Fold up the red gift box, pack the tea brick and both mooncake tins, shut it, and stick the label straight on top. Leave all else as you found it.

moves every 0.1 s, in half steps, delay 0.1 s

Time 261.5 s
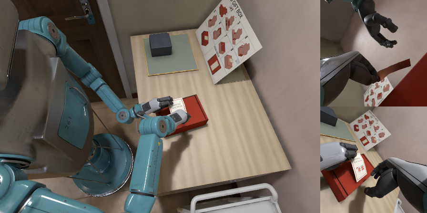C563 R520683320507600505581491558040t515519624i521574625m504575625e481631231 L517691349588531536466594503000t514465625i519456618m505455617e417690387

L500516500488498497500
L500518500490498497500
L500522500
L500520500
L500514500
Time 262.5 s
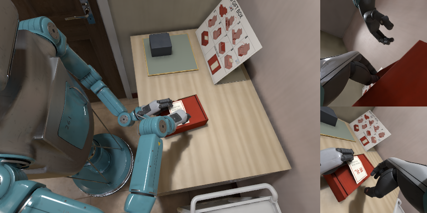C563 R521684320507600505581491558040t515519624i521574625m504575625e481631231 L517696349589531534468595495000t514465625i519456618m505455617e418690384

R534546556490514514500
R531544551490514512500e513508585
R519542535494510507500
R509542519
R502536507500500500500
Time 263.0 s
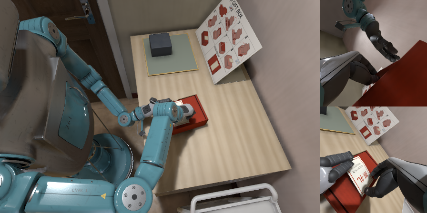C563 R527695331497600498587504549040t515519624i521574625m504575625e485634250 L517696349589531534468595495000t514465625i519456618m505455617e418690384

R499526504500500500500 L501500498
R500520500 L501500498
R500520500 L501500496
R500522500
R498526499
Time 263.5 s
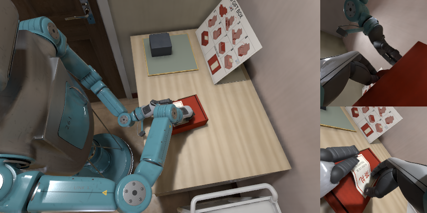C563 R528701332497600498587503549040t515519624i521574625m504574625e484638253 L517696348589531534468595495000t514465625i519456618m505455617e418690384

R499526498m500501501
Ri500502501
hold
Rt500503500i500503501m500503502 L503500503
R497526497i500504501
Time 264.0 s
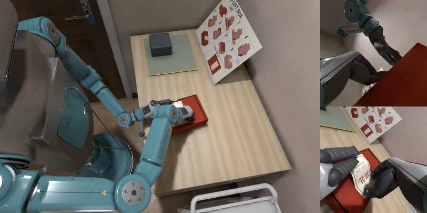C563 R528701332498600499587502549041t515517624i521572625m504573624e484639253 L517696348589531534468595495000t514465625i519456618m505455617e418690384

hold
Rt500504500m501504502
Ri501505501 L504500501501500504500t500498500i501504498m500501500
Rm501505502 L504500501506498514500t500501500i500501500m500501500
Rt500504500i501505501 L506502502508498523500i500499500m500499500
Rt500505500i500506501m500505502 L506502500509498526500t500501499i499498500m500498500
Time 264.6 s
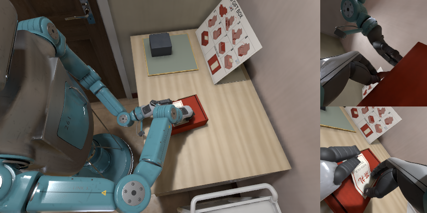C563 R528701332498600499587502549041t515518624i521573625m505573625e484639253 L517696348586536536462593498000t514467626i519456618m505455617e417690384

L506502500511496526500t500501499i499497500m500497500
L506502500511496526500t500502500i499496501m500497501e498500493
Rt501505500i501506501m500505502 L504502499511496526500t500504500m500498500
Ri501507501 L504502499511498526500i500499500
L505504497509498526500i500502500
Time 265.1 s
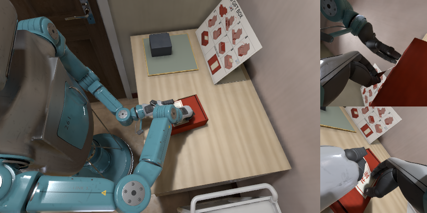C563 R528701332498600499587502549041t515518625i521573625m504574625e484639253 L517697349575550543442582505002t514469625i518452618m505451617e415691382

L505504497509496526500t500503500
Ri501507501m499505503 L504502499508496521500i500502500
Rt501505499
Ri501507501 L502502501501500504500t501502500i500496502m500496503
Rt500500499 Lt501499500i500490505m500493505
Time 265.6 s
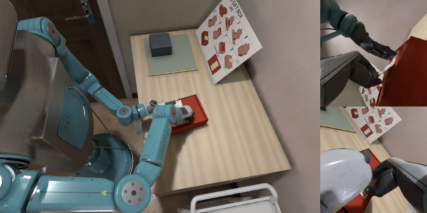C563 R528701332499600499587501549036t516522624i521574625m504574625e484639253 L517697348565559548430571509004t514472625i518455618m505451617e416691378

Rt500497500i501508501 Lt501498500i500487506m499492505
Rm500507503 Li502489504m499492504
Rt500497501 Li502492502m499494503
L506502502t500499499i502495501
L508504502m500497502
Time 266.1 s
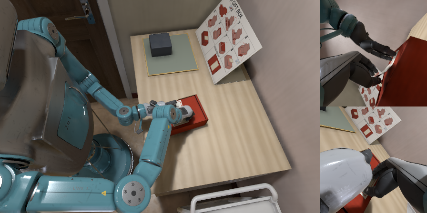C563 R528701332499600499587501549038t516521624i521574626m504573625e484639252 L517698348565559548430570509016t515470625i520440624m504439624e415691378

Rt499497500i500507500m500508502
hold
hold
Rt499496500m500508503
L501502502
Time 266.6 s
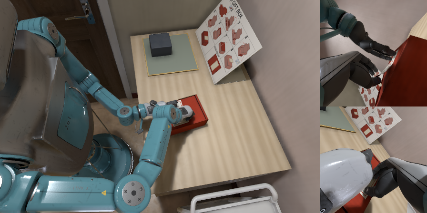C563 R528701332499600499587501549040t515520624i521576625m504574625e484639253 L518698348565559548430570509017t515469624i521438625m504437625e416691378

Rm501508503 L498502506506500502500
Ri500505500m501509503 L493502510512500503500
Ri500504501 L492502512515500504500
Rt500499500i500503500m500505502 L492504512515500506500
Rt500505500i499497500m500500501 L492502512515500506500
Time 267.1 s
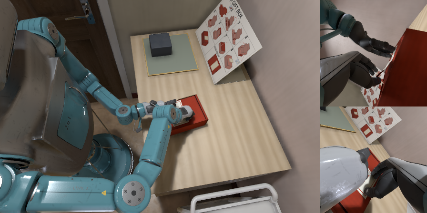C563 R528701332499600499587501549042t515518624i522577625m504574625e484639253 L516698351564556553428568514017t515469624i521438625m504437625e415691380

Rt501508499i499494499m500498500 L492502512515500504500
Rt501510499 L495502509
Rt501509499
Rt500507499
Rt500504499
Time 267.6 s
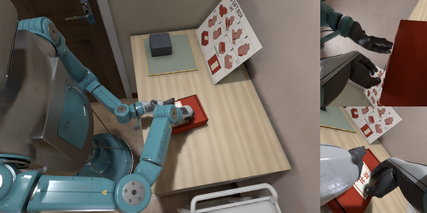C563 R528701333498600499587502549037t515522624i521575625m504572624e484639253 L514698353562553557427565520017t515469624i521438625m504437625e413691382

Rt500502500i500498501m500501501
Rt500500501
Rt500499501i500499501
Rt500498500 L501502498
Rm500502501
Rt500497500
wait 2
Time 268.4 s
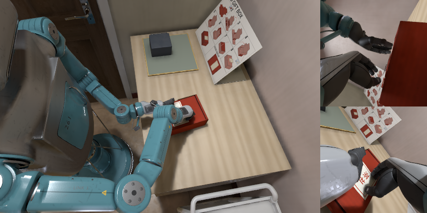C563 R528701333499600500587501549036t515522624i521574625m504572625e484639253 L514698352562553557427565520017t515469624i521438625m504437625e413691381

L494490521t500506500i500493500m500493500
R495522494 L486480542498500499500t500512500i500488500m500488500
R495502496 L483476560488500497500t500516500i500483500m500486500
R493482504496502505500 L487474565477498493500t500518500i500482500m500484500
R488476526497506503500t500498501i500499500 L492474564469498491500t500519500i500482500m500483500
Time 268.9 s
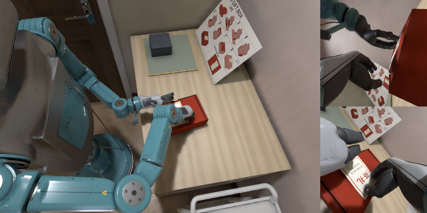C563 R528701332498600499587502549038t515521624i521575626m504573625e484639253 L511694360563555555427566518038t515479624i521427625m504427625e410691387

R483484545499510502500i500501500m500501500e504488545 L494474563466500488500t501518500i500483500m500481500
R483508543499510502500 L494476563464500487500t501519500i500486501m500480500
R490526533500506500500 L495478561464500487500t501516499i500485499m500483500
R496532515 L495476559466500488500
R496530505 L496478557468500489500t500504499
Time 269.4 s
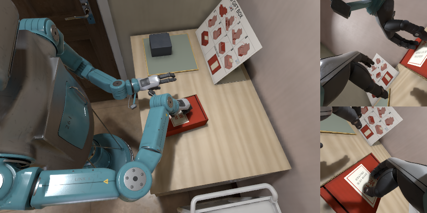C563 R525700341496600498590504543041t515519625i521575626m504575625e484638261 L510688375568563537434575496094t515508624i521400626m504398626e403689400

R496524499 L498486537479500492500
R496520499 L500498515
R496500501 L503502503
R494480507
R490476528i501502500m501502501
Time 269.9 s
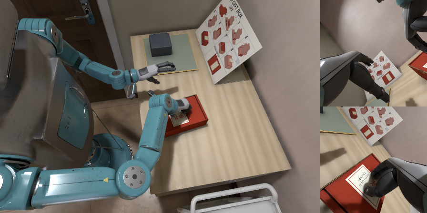C563 R525701342498600499590503543040t515519625i521574625m504574625e484639262 L510685383572564527438577484096t515512623i521395624m504394626e399686406

R485486546i501500500m500501500
R485510544m500499500
R489526530i500499500m500499500
R494532515
R498528506
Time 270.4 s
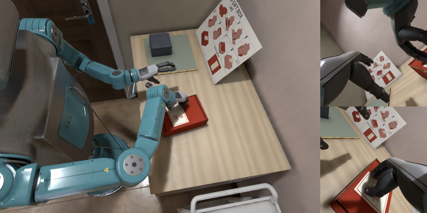C563 R522701350496600498590504543041t515519625i522575625m504575625e482640270 L510685383572564527438577484096t515512623i521395624m504394626e400686406

R498524501
R496522499m500503501e499502504
R496512499i500503500
R496500499i500503501m500504502
R496486499i500503501
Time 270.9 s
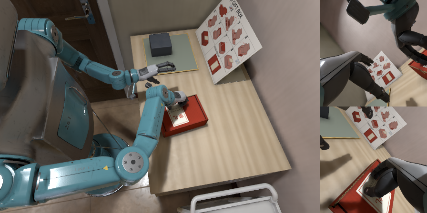C563 R522702351498600499590502543039t515519625i521573625m504573624e482640271 L510685383572564527438577484096t515512623i521395624m504394626e400686406

R498478499m500504502
R501482498i500499500m500501500
R501492498m500499499
Rm500498499
hold
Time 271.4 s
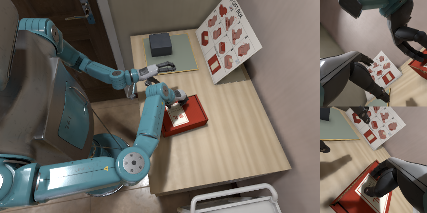C563 R521698351497600498590504543042t515519625i521575626m504576626e483638270 L510685383572564527438577484096t515512623i521395624m504394626e400686406

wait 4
L498500501
hold
hold
L500502500
hold
Rt500507500i500493500m500494500
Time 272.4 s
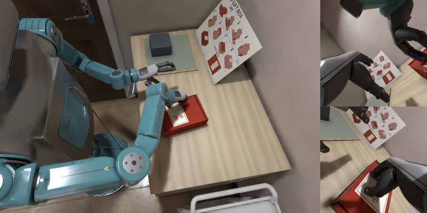C563 R521698351497600498590504543041t515519625i521575626m504575625e483638270 L510685383572564527438577484096t515512623i521395624m504394626e399686406

R500502500t500512500i500488500m500488500
R498504499t500513500i500487500m500488500
Rt500506500i500496500m500494500
R499502498t500507498i500495498m500498499
R499502498t500502500i500496500m500497500
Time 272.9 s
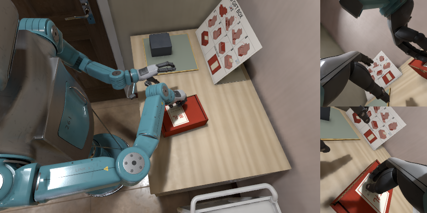C563 R521699351497600498590504543017t515531625i521563626m504563626e483638270 L510685383572564527438577484096t515512623i521395624m504394626e399686406

R499510498t500504499i500496499m500498499
R498520499t501510497i500493498m500496499
R498526499t500501500i500499500m500498500
R500526500t500503499i500498500m500499500
R498522499t500507498i500495499m500498500
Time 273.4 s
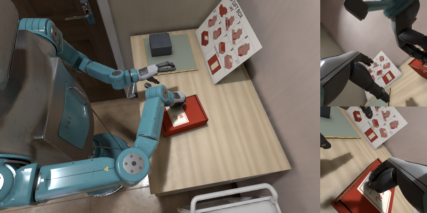C563 R521702350497600498590504543003t516539623i521556624m504559624e482640270 L510685383572564527438577484096t515512623i521395624m504394626e399686406

Rt501510497m500498500
R497510495t500505498i500497499m500499500
R496488491t500501500
R502478480t499492503i500505502m500503502
R512478466e512482466
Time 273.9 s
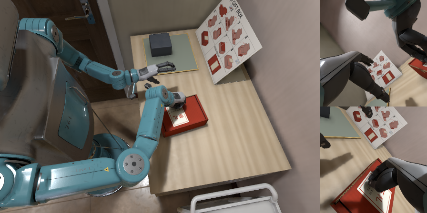C563 R521702350497600498590504543000t516543622i521554624m504556623e482640270 L510686383572564527438577484096t515512623i521395624m504394626e399686406

R515498456m500502501e509490463
R513514464i500501500
R507524477
R503522490
R500500500500500500500
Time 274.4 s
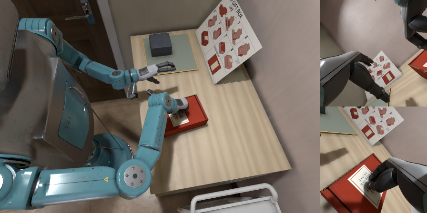C563 R524701342497600499590503543008t515535625i521558625m504559625e483639262 L510685383572564527438577484096t515512623i521395624m504394626e399686406

Rm500500501
hold
hold
hold
R500504500
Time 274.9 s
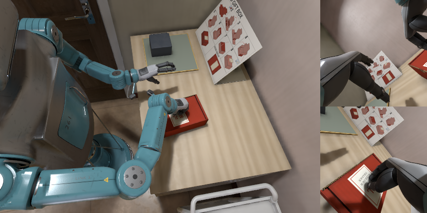C563 R523701342497600499590503543008t515535625i521558625m504558625e483639262 L509685383572564527438577484096t515512623i521395624m504394626e399686406

R501514498
R501522496
R499524496498502501500
R500520494498502501500m500502501
R501504490
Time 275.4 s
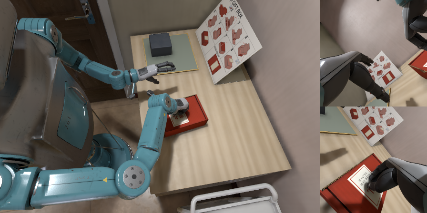C563 R524701342497600499590503543008t515535625i521558625m504558625e483639262 L509685383572564527438577484096t515512623i521395624m504394626e399686406

R504486485
R511480470m500502501
R514486458
R512506460m500499500
R509520469e499502475
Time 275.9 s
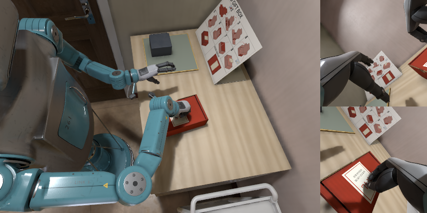C563 R525699336497600498590504543009t515535625i521558625m504559626e484638257 L509685383572564527438577484096t515512623i521395624m504394626e399686406

R504526485
R504524495
R499524496m500502500
hold
R501514496m500502501
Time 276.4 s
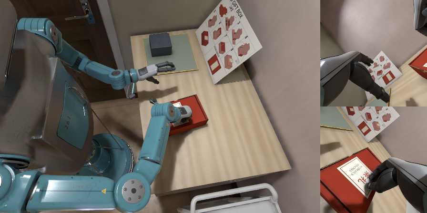C563 R527701333497600499590503543008t515535625i521558625m504557625e484639254 L509685383572564527438577484096t515512623i521395624m504394626e399686406

R499506496m500502501
R501496496i500501501
R501484498
R500462500
R499450502i500499500m500499500
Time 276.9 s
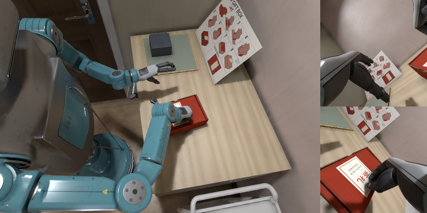C563 R527700332497600498590504543009t515535625i521559626m504559625e484638253 L510685383572564527438577484096t515512623i521395624m504394626e399686406

R500464500
R500486500
hold
hold
hold
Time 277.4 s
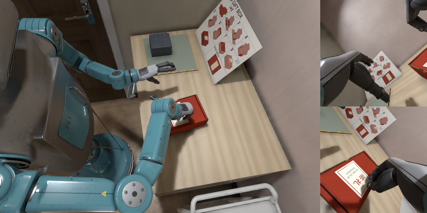C563 R527693332497600498590504543008t515535625i521558626m504558625e485635252 L510685383572564527438577484096t515512623i521395624m504394626e399686406

R492486477504500495500t500495500i500505500m500505500
R484472454505502491500t500490500i500510500m500510500e497486439
R482466441506502487500t500485500i500515500m500515500e494482427
R481466442506502487500t500483500i500517500m500517500
R481468444505502489500t500482500i500518500m500518500
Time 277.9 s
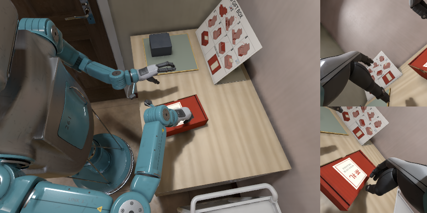C563 R524687323504600502591496542031t515524625i521570626m504570625e484632242 L510685383572564527438577484096t515512623i521395624m504394626e399686406

R483468445505502489500t500481500i500518500m500517500
R483468443505502489500t500481500i500518500m500518500
R481466442505502489500t500482499i500518499m500518499
R481466444505502489500t501484498i500513499m500517500
R484470449505502489500t500489498i500508499
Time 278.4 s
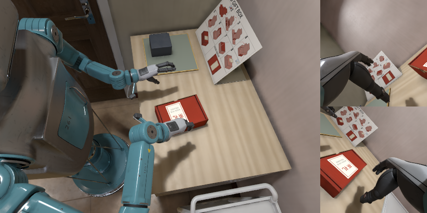C563 R519678309515599507590484540088t515496625i521599626m504598625e479630225 L510685383572564527438577484096t515512623i521395624m504394626e399686406

R489482468t500494499i500505499
Re495490488
R500500500
hold
hold
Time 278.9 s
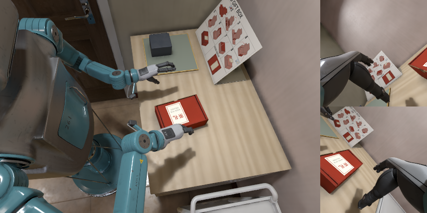C563 R517675303519598508590479539096t515488623i521604625m504606626e475629217 L510685383572564527438577484096t515512623i521395624m504394626e399686406

hold
hold
hold
hold
hold
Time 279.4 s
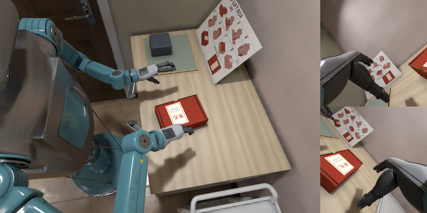C563 R517675303519598508590480539096t515488623i521604625m504606626e475629217 L510685383572564527438577484096t515512623i521395624m504394626e399686406

hold
hold
hold
hold
hold
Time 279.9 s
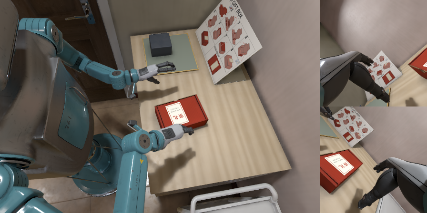C563 R517675303519598508590480539096t515488623i521604625m504606626e475629217 L510685383572564527438577484096t515512623i521395624m504394626e399686406

done
